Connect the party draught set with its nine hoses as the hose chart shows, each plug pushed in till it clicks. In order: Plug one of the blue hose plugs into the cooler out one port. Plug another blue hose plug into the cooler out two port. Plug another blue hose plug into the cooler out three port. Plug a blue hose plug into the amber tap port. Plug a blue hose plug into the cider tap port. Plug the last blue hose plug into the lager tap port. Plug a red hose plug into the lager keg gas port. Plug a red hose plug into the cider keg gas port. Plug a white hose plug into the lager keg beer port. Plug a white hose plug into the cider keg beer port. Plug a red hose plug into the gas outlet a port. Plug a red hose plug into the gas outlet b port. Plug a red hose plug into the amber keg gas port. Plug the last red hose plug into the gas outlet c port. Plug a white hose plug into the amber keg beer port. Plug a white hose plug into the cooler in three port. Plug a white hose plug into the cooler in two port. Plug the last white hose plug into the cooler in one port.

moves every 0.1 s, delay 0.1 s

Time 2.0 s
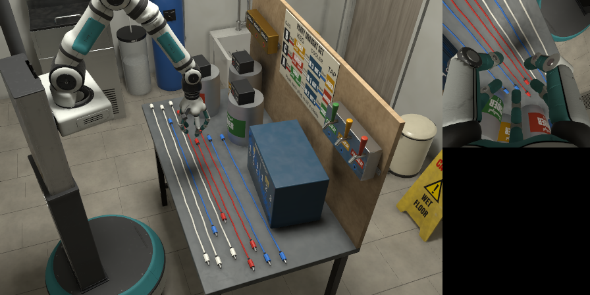C543 R474799604500600494467506594056t500457647i531490647m519527647r481527647l469490647e416652600

R513504480t500512500
Rt500504499i492502498m496494498r504494498l508502498
Rt500512494i479507490m488483490r512483490l521507490
R499499500t500501500i500500501m501501500r499501500l500500501
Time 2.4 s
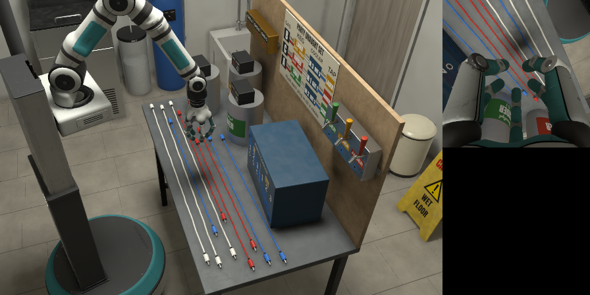C543 R479801597502600493468507595041t500469646i525492646m516522646r484522646l475492646e420655596

Rt500504499i498501499m499498499r501498499l502501499
Rt500508498i494502497m496494497r504494497l506502497
Rt500498502i507498502m504505503r496505503l493498502
Rt500497502
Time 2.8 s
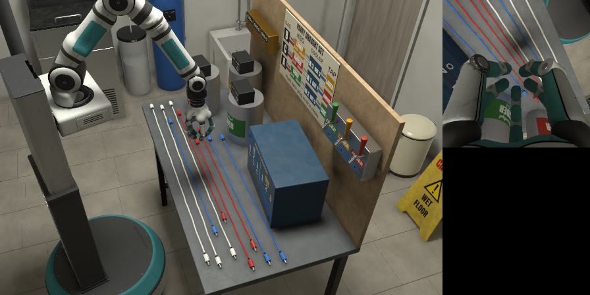C543 R479801597502600493468507595023t500477643i517495642m511514642r489514642l483495642e420655597

R498498500t500494503
hold
R499499499
hold
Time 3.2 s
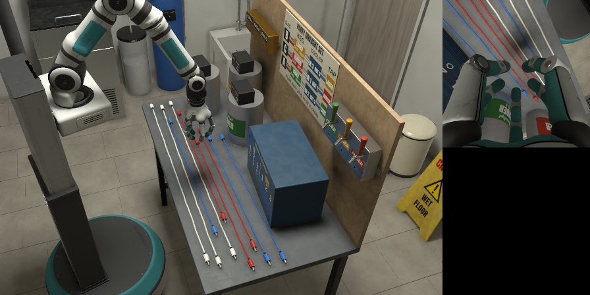C543 R479801597502600493468507594041t500471646i527491646m517523646r483523646l473491646e419654597

hold
B498495500
B495487500
B492479500
B490471500
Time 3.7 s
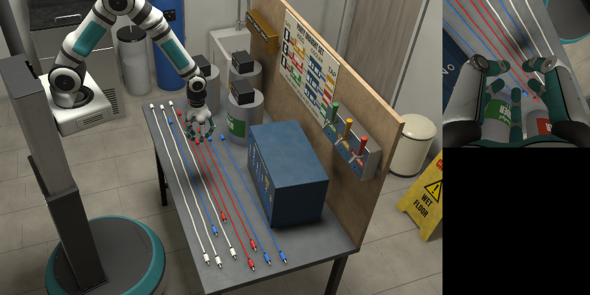C543 R479801595502600493468507594041t500471646i527491646m517523646r483523647l473491646e420654594

B487463500
B485458501
B483453501
B482450500
